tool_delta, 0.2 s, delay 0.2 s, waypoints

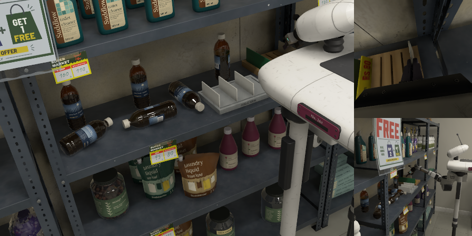R 455 825 1844, -31 72 63, 90 0 44, 3. Base. Camera 1881, -5 54 84, 100 10 0

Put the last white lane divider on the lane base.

R521500478500499500497 B500500500
